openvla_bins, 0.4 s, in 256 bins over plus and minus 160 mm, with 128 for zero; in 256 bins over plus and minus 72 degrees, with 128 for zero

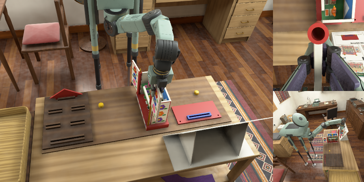R 79 7 968, -7 58 81, 98 -9 15, 7. Base. Camera 1782, 5 -68 -74

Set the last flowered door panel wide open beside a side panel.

127 133 133 128 128 128 0 128 128 128
